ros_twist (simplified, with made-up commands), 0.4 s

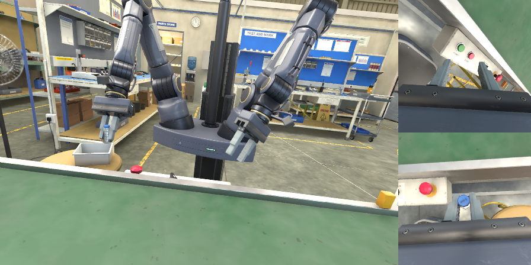R 435 -217 861, 53 15 -83, 27 -96 0, 17. L 359 172 857, 40 -34 -85, 65 -55 53, 50. Camera 908 201 1089, -92 -25 -31, -29 95 10

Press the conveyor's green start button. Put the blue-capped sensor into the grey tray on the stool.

right_twist: {linear: {x: -0.129, y: -0.190, z: -0.051}, angular: {x: -0.01, y: 0.01, z: -0.35}}
right_gripper: {position: 0.000}
left_twist: {linear: {x: 0.000, y: -0.001, z: 0.000}, angular: {x: 0.00, y: 0.00, z: 0.00}}
left_gripper: {position: 0.050}
